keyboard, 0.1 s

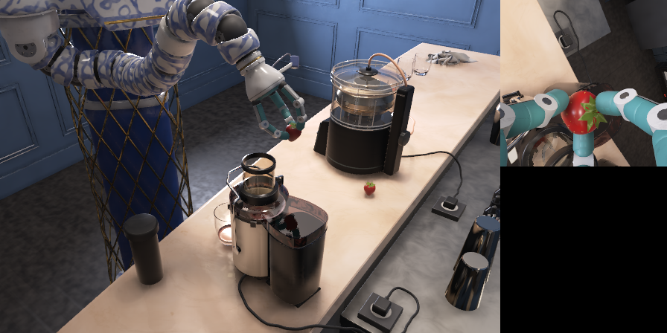R 81 450 848, 53 78 -33, -13 -31 -94, 26, tips 0 -22 147, 17 10 146, -19 11 147. Camera 802, -1 54 84, 100 2 0

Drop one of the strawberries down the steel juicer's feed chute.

> a17 f5 s10 e1 j1 x15
